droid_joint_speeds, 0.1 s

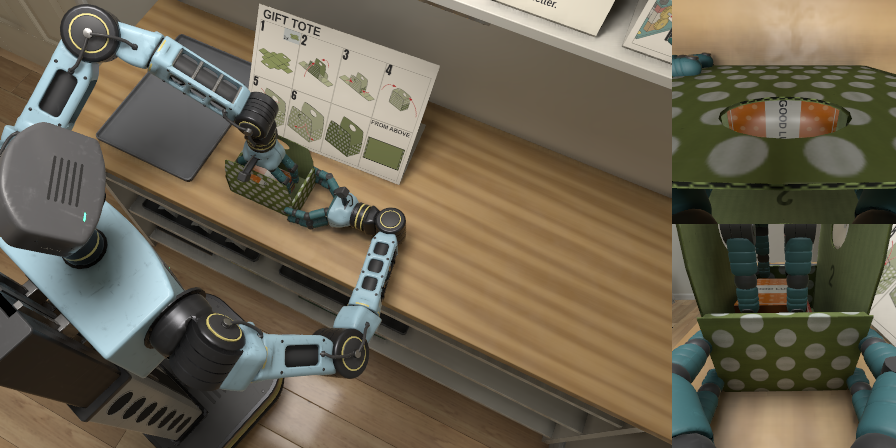R joints 36 32 -42 73 126 -82 -2, 464 -58 833, -25 95 -17, 97 26 0, 103, tips 19 -58 132, 19 61 131, -19 61 132, -19 -58 132. L joints 124 11 -126 98 -57 61 173, 434 20 875, 0 0 -100, -26 97 0, 100, tips 18 58 131, 19 -58 131, -19 -58 131, -19 58 132. Torso joints 604. Base. Camera 69 -489 1929, 32 27 -91, 66 -75 1

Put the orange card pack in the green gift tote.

[0.00, 0.00, 0.00, 0.00, 0.00, 0.00, 0.00, 0.06, 0.000, -0.032, 0.000, 0.000, 0.012, -0.001, 0.000, 0.012, -0.001, 0.000, -0.031, 0.000, 0.34, 0.62, -0.11, 0.56, -0.04, 0.08, -0.12, 0.10, 0.000, 0.000, 0.000, 0.000, 0.000, 0.000, 0.000, 0.000, 0.000, 0.000, 0.000, 0.000, -0.001, 0.000, 0.000, 0.00]
